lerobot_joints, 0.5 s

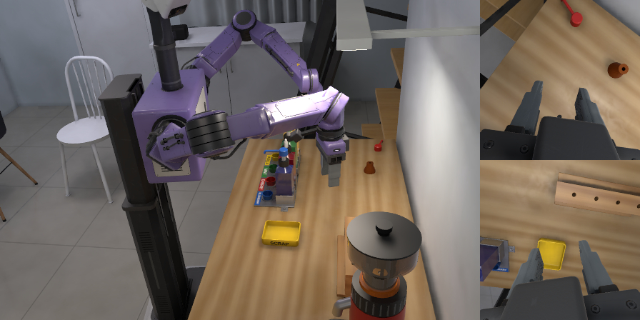R joints 138 49 46 102 -32 -97 57, 500 -261 232, 0 0 -100, 20 -98 0, 50. L joints 132 36 39 109 -78 -63 103, 573 221 149, 44 15 -88, 31 -95 0, 45. Torso joints 705. Base. Camera 370 -1279 905, -9 86 -51, 99 5 -10
{"right_j1.pos": 137.7, "right_j2.pos": 48.6, "right_j3.pos": 46.3, "right_j4.pos": 101.6, "right_j5.pos": -32.2, "right_j6.pos": -96.9, "right_j7.pos": 56.6, "right_grip.pos": 53, "left_j1.pos": 131.8, "left_j2.pos": 35.9, "left_j3.pos": 38.6, "left_j4.pos": 108.5, "left_j5.pos": -77.6, "left_j6.pos": -63.3, "left_j7.pos": 102.7, "left_grip.pos": 48, "t1.pos": 704.8, "forward.pos": 0.0, "left.pos": 0.0, "turn_left.pos": 0.0}

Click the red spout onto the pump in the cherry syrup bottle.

{"right_j1.pos": 137.7, "right_j2.pos": 48.6, "right_j3.pos": 46.3, "right_j4.pos": 101.5, "right_j5.pos": -32.1, "right_j6.pos": -97.0, "right_j7.pos": 56.5, "right_grip.pos": 53, "left_j1.pos": 110.3, "left_j2.pos": 17.8, "left_j3.pos": 39.9, "left_j4.pos": 71.7, "left_j5.pos": -76.2, "left_j6.pos": -61.5, "left_j7.pos": 107.9, "left_grip.pos": 48, "t1.pos": 704.2, "forward.pos": 0.2, "left.pos": 0.0, "turn_left.pos": 0.0}
